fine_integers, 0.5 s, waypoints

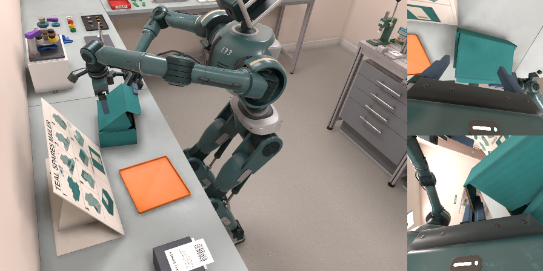R 435 -95 130, 5 100 0, 48 -2 -88, 2. L 559 12 191, -9 -16 -98, -3 -99 16, 110. Base. Camera 589 1096 915, -28 -71 -64, -95 31 8
43501,-9493,13012,-15442,-3585,-4339,222,55881,1222,19072,29805,-526,-1304,10970,0,0,0

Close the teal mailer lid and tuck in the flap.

41659,-7722,13626,-15254,-3881,-4298,6,59684,-2997,12869,29802,-512,-1226,10970,0,10,1
